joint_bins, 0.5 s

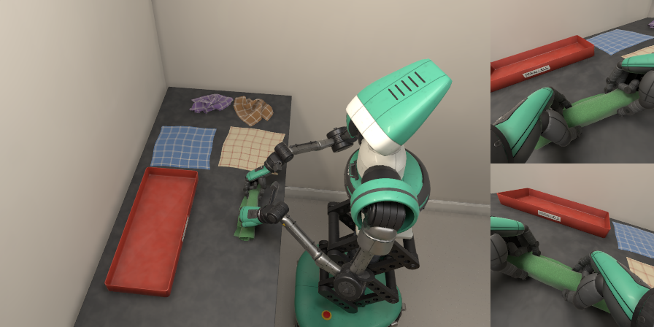R joints 17 29 -32 122 22 -70 52, 454 -46 875, 0 41 -91, 100 0 0, 17, tips 15 24 124, 15 69 126, 6 45 63, -10 43 56, -22 42 51. L joints 11 19 -23 122 19 -75 41, 455 55 874, -1 -41 -91, -100 0 1, 18, tips 15 -25 124, 14 -70 125, 6 -45 63, -10 -43 56, -22 -42 51. Torso joints 276. Base. Camera 352 1015 2229, 9 -67 -74, -99 -12 0

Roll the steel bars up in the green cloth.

124 129 127 127 125 133 128 7 128 128 128 128 128 128 128 128 128 128 128 128 128 128 128 124 129 127 128 126 132 128 8 128 128 128 128 128 128 128 128 128 128 128 128 128 128 128 128 128 128 128
